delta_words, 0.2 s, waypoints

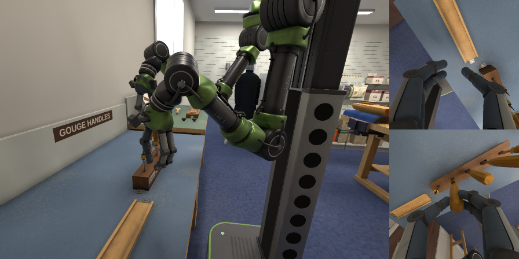R -172 150 691, 3 100 5, 47 -6 88, 13, tips 0 -14 144, 12 15 146, -12 17 146. L -95 218 444, -6 100 -7, -77 0 64, 27, tips 0 23 146, 12 -21 147, -12 -21 147. Base. Camera 1185, 1 28 96, 100 -4 0

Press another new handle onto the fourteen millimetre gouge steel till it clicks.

R down 9 away 1 tipaway 0 close 13t500524488i500476489m500475488 L away 1 open 1t500500500i500499500m500500500 B500500500
